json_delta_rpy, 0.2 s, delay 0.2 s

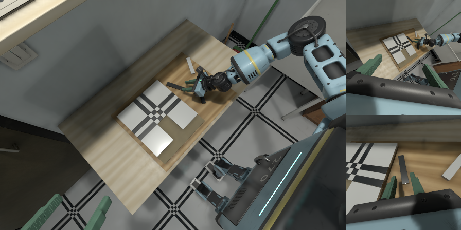R 536 -211 57, 71 28 -65, 37 -93 0, 36. L 389 314 456, 38 -64 -67, -70 -67 25, 110. Base. Camera 294 136 806, 23 -23 -95, -73 -68 -1

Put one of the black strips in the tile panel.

{"right": {"position": {"x": 3.4, "y": 1.3, "z": -13.9}, "rotation": {"roll": 0.1, "pitch": 0.5, "yaw": -0.1}}}
